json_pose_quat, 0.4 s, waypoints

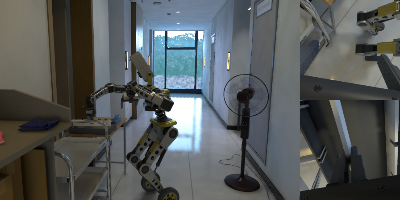R 503 -247 771, -4 2 -100, -54 -84 0, 6. L 309 190 974, -7 -54 -84, -99 14 -1, 99. Base. Camera 970 1934 1312, -43 -89 -15, -90 43 0
{"right": {"position": [0.503, -0.247, 0.771], "rotation": [0.004, -0.960, 0.279, 0.020], "gripper": 0.006}, "left": {"position": [0.309, 0.190, 0.974], "rotation": [0.211, 0.629, -0.724, 0.189], "gripper": 0.099}, "base": [0.000, 0.000, 0.000]}

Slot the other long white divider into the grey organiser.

{"right": {"position": [0.504, -0.248, 0.764], "rotation": [0.003, -0.960, 0.278, 0.011], "gripper": 0.000}}
